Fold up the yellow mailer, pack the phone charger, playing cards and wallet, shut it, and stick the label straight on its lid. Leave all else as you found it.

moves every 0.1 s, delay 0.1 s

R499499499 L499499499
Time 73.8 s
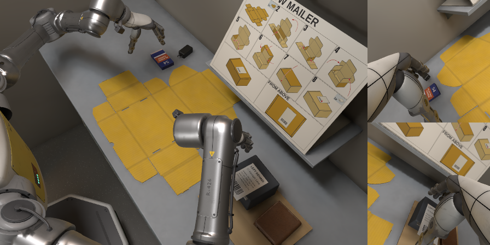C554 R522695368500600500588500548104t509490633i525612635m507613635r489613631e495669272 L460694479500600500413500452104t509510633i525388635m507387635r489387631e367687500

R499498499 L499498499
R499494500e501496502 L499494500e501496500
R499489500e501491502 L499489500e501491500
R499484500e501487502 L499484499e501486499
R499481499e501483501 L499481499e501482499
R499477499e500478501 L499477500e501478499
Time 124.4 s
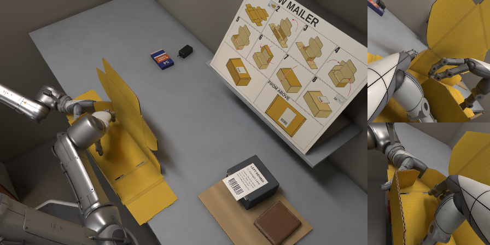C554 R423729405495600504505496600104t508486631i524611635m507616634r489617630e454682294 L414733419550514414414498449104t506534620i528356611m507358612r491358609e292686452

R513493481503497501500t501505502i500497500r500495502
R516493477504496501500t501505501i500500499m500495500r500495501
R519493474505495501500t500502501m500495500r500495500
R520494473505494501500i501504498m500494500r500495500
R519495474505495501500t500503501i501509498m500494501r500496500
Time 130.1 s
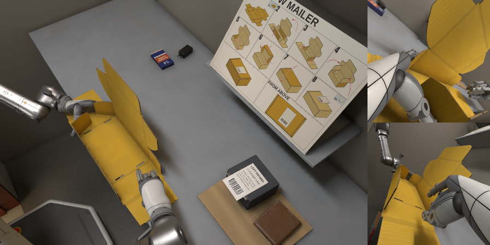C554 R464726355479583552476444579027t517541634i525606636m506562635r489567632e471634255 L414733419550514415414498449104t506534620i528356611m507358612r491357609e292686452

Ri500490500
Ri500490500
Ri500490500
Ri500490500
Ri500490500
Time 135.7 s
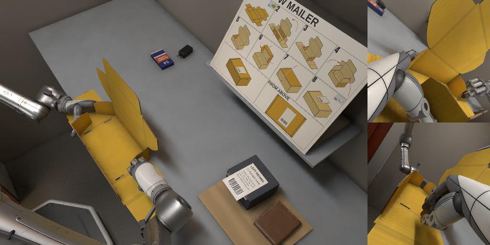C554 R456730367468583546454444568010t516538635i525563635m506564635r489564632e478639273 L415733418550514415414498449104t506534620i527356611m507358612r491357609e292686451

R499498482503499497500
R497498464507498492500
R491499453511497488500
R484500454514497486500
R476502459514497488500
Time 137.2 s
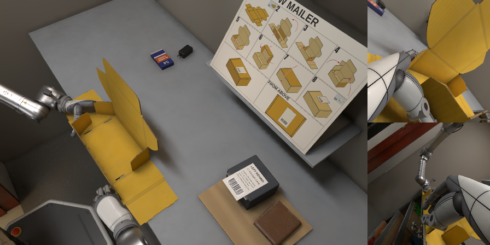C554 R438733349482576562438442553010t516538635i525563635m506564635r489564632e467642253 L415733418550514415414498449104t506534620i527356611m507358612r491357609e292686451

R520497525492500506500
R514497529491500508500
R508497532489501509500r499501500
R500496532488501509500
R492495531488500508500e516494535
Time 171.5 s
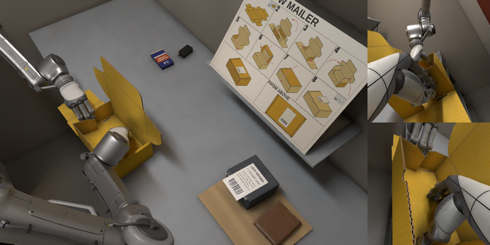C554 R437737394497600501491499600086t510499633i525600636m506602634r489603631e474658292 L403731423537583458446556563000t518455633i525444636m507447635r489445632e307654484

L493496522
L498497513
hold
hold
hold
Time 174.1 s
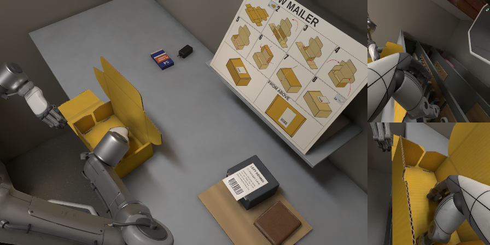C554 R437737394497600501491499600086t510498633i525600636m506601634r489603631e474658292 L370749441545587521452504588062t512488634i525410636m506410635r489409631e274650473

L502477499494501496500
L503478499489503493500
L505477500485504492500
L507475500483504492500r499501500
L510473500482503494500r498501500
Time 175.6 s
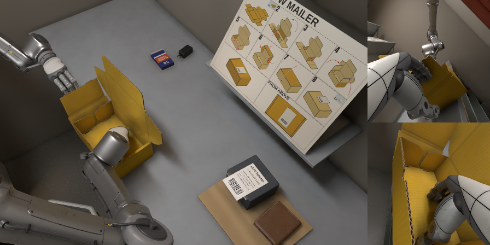C554 R437737394497600501491499600086t510499633i524600636m506602634r489603631e474658292 L397714438548574452455567559062t512488634i525410636m507410635r488409631e296645485

L524492492494500500500
L520495489497500498500
L518498487498499497500
L517500485498499498500
L515502485498500499500
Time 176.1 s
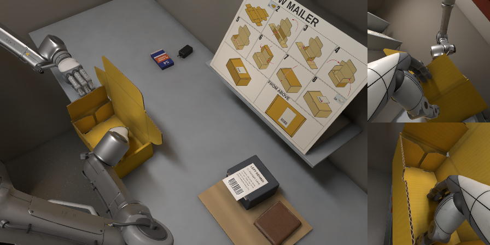C554 R437737394497600501491499600086t510499633i524600636m506602634r489603631e474658292 L409711433548568445455573552062t512488634i525411636m506410635r488410631e304652484

L514504486501500500500
L514505486504500503500
L513505487507499506500
L511506488510499508500i499497499
L509507490512500510500
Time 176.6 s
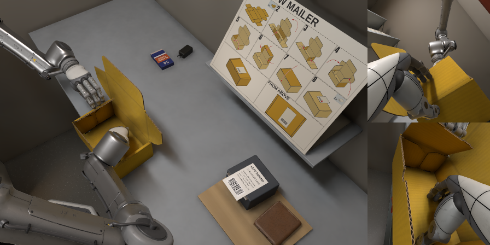C554 R437737394497600501491499600086t510499633i524600636m506602634r489603631e474658292 L416714426544574449451567556061t512488634i525411636m506410635r488410631e311653485

L507508492513500511500i500499500
L506508493512500511500
L504507494511500509500i500501501
L503504497507500505500i500501500
L501501499m500499501
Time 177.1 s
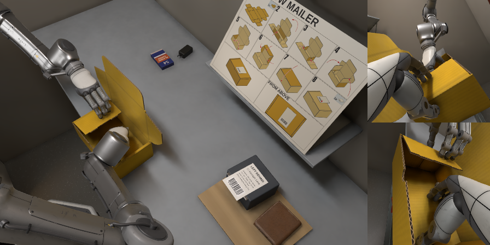C554 R437737394497600501491499600086t510499633i524600636m506602634r489603631e474658292 L418719423530589466441545567062t512488634i525409636m506410635r488410631e322644490

hold
hold
L500505498507499502500t500498500i500502500m500502500r500502500
L501510498515498504500t501494501i500505500m500505500r500505500
L501512498519498505500i500505500r500505500
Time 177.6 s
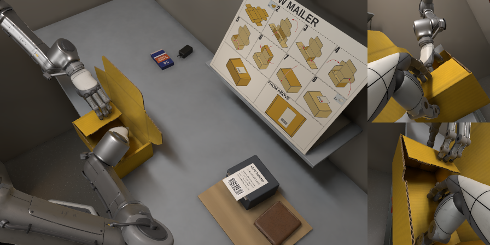C554 R437737394497600501491499600086t510499633i524601636m506602634r489603631e474658292 L418720423528592474440538570061t512487634i525411635m506410636r488411631e326641491

L500514498521498505500i500505500m500505499r500505500
L499516499522498505500t500500499i500501500m500501500r500505500
L498517499521499506500t500495499i500503500m500501500
L498516500517500507500t500495499
L498514500514500507500t500494500i500505500m500503500r500502500
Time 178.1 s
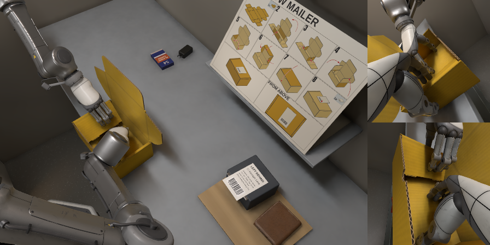C554 R437737394497600501491499600086t510499633i524601636m506602634r489603631e474658292 L418729424519598510435505576050t513481634i525415635m506414635r489418631e347631491

L498512500511500506500t500495500i500505500m500503500r500503500
L498509501508500505500t500496500i500505500m500503500r500503500
L497506501t499504500i501500500m500501500r500498500
L497504501i500499500
L498503502499500499500i500498500
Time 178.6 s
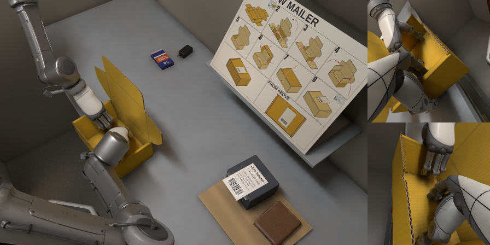C554 R437737394497600500491499600086t510499633i525601636m506602634r489603631e474658292 L416734425512596524435489575043t514477634i525418635m506418635r489420631e356628489

L499501502
L499501501499500499500r500499500
hold
Li500502500
hold
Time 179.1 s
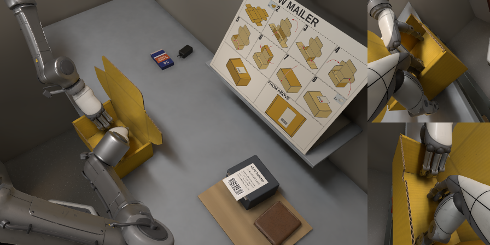C554 R437737394497600501491499600086t510499633i525601636m506602634r489603631e474658292 L416734426513597522435492576047t514480634i525417635m506418635r488417631e354629490

Lt500499500i500500501m500502500r500502500
Lt501496500i500499500m500505500r500505500
Lm500505500r500505500
Lt501496501m500500499r500505500
L499500500500500499500t500497501m500499500r500505500
Lt500497500r500505500
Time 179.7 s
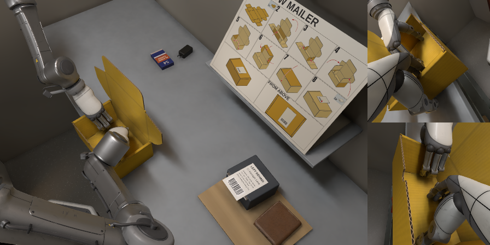C554 R437737394497600501491499600086t510499633i525601636m506602634r489603631e474658292 L416735426514597522435492576042t514476634i525416635m506419635r489423632e353630490

L499499501499500499500t501495500r500500499
L499499501499500499500t501495500r500500499
hold
L499500500500500499500t501496500r501500500
L499500500t501496500m500501499r501500500
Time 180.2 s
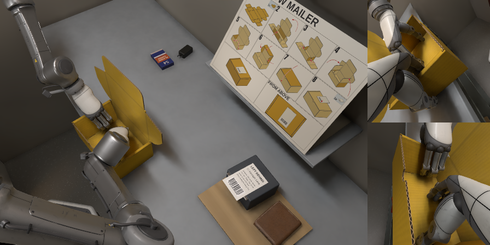C554 R437737394497600501491499600086t510499633i525601636m506602634r489603631e474658292 L416734426515597521435494576037t515470634i525416635m506418636r489422631e351631490

L499500501499500499500r500500501
L499499501499500498500t501497500r499500500
L498499501t501497500
L497499502500500498500t501497500m500501500
L497498503500500498500t501497500m500501500r500501500
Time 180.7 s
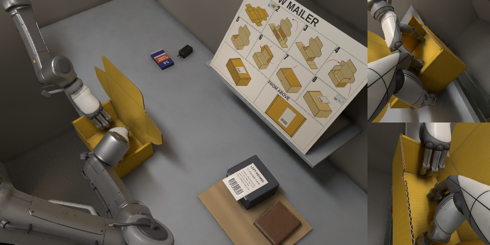C554 R437737394497600501491499600086t510499633i525601636m506602634r489603631e474658292 L415734426518596520435496576032t516464634i525415635m506418635r488421632e347632491

L497498503500500498500t500497500m500501500
L497498503500500498500t500497500m500501500
L497498504t500497500i500501500
L497498504500500499500t500497500i500501500m500501499
L498498504t500497500i500501500m500502499r500502499
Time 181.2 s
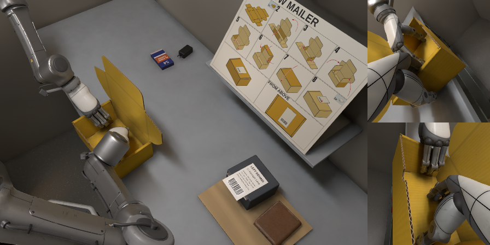C554 R437737394497600500491499600086t510499633i525601636m506602634r489603631e474658292 L414733428521596520436498576030t517460634i525413636m507414636r488418632e344633491

L498498504t500497500i500501500m500502499
Lt500497500i500501500m500501499r500502499
L498499503t500497500i499500500r500502499
L498499503t500497500m500501500r501501499
L498499502t500501500m500501500r500501499
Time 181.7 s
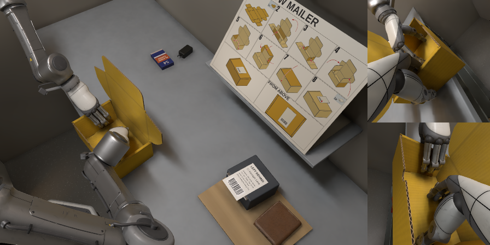C554 R437737394497600500491499600086t510499633i525601636m506602634r489603631e474658292 L414733429521596520436498576029t517456634i525409636m507411636r488415632e342632492

L498499502t500494497i500506500m500504499
Lt502483492i499513499m500508498r500503499
Lt503473486i499520497m499512497r500505499
Lt502477487i499521497m499513497
Lt502478488r500505500
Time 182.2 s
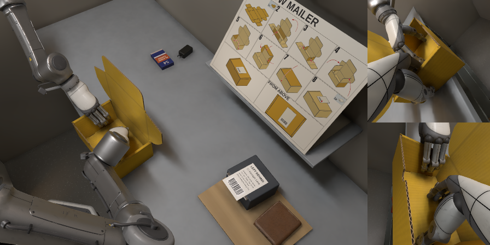C554 R437737394497600500491499600086t510499633i525601636m506602634r489603631e474658292 L413733429521596520435498576018t519448631i525413635m506414635r488416631e342632492

Lt501480489m500509498r500505500
Lt501480490m500507499r500505500
Lt501480490m500506499r500505500
Lt501480489m500506499
Lt501479489i499512498m500506499r500505499
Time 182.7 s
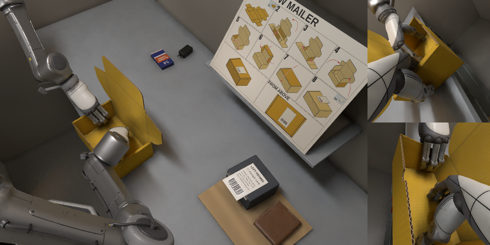C554 R437737394497600501491499600086t510499633i525601636m506602634r489603631e474658292 L413733430521596520435498576007t520444630i525421635m507421634r488421631e342632492

Lt501480489m500505499r500505499
Lt501480489i499510498
Lt500479489i499510498m500505499r500503500
L500499498t500479489
Lt500479489m500506499
Lt500478488i499511497r500504499
Lt500478488i499512497m499507498
Lt500478488
Lt500478488
L501499498500500499500t499480490i499511498
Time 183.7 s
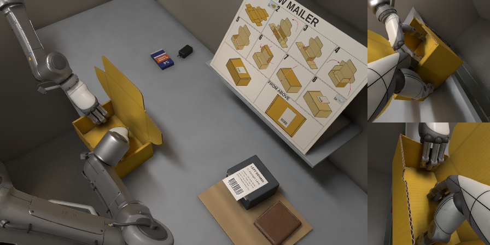C554 R437737394497600501491499600086t510499633i525601636m506602634r489603631e474658292 L413733430521596520435498576004t520443631i525423635m506422634r488423631e341632492

L500500499503500495500t499484492i499508498m500505498
L500500500506500491500t498486494i499507499m500505499r500503499
L500501501508499487500t498488495i499506499m500504499
L501502502509499484500t497490495i499505499
L501503502509499485500t497490495r500503499
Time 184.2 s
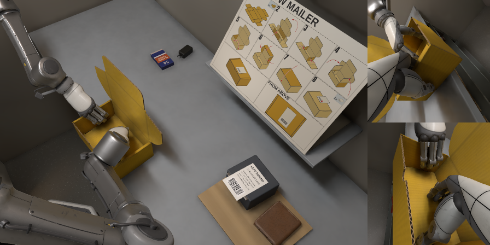C554 R437737394497600500491499600086t510499633i525601636m506602634r489603631e474658292 L413733430537588530435501576005t520443632i525422635m506422635r488422631e332642490

L502504503508499488500t497491495i499505499e484521493
L503505502507499489500t496491496
L504506502505499490500t496492497r501503499
L503507502504499492500t496491497
L502508502504499494500t501488495i499506499r500502500
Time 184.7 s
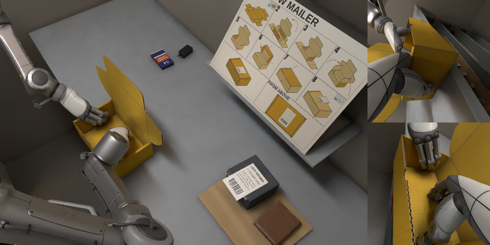C554 R437737394497600500492499600086t510500633i525602636m505602634r489603631e474658292 L414733431551578537435506576006t519445632i524424635m507423635r489422631e324650487

L502508502504500496500t501487494
Lt501487494
Lt501487494
Lt501487495i500505499
R500509497m501500502 Lt501487495
R500503497t499497500i500504499m501504501r500504500 Lt501487494
R500496497t498487497i500514496m501514498r500513497 L503507502504501497500t501487494
